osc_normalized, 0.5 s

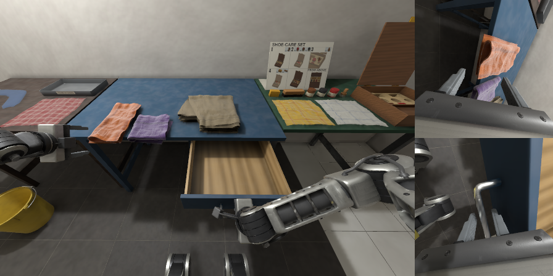R 273 -112 687, 33 0 -94, 94 0 33, 34. L 480 463 870, 74 0 -67, 67 0 74, 80. Base. Head 0 45. Camera 121 0 1244, 71 0 -71, 0 -100 0

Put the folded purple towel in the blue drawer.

[-0.099, -0.004, 0.320, 0.004, 0.052, -0.012, 0.33, -0.001, -0.188, -0.013, 0.000, 0.000, 0.000, -0.45, 0.000, 0.000, 0.000, 0.000, 0.000]
